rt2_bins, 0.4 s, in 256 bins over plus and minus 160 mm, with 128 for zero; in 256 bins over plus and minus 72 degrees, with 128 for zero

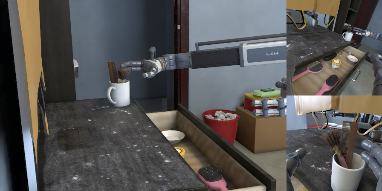R 761 -330 259, 80 60 -1, 60 -79 14, 99, tips 0 -59 146, 12 56 147, -12 57 147. L 558 319 305, 60 -79 -7, -78 -61 18, 126, tips 0 75 145, 12 -74 147, -12 -74 147. Camera 1069 1127 552, -22 -94 -25, -97 24 -3

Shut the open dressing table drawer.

0 71 147 129 106 116 148 99 128 135 129 128 123 128 128 122 128 128 128 128 128 128 128 0 128 128 128 128 128 128 128 128 128
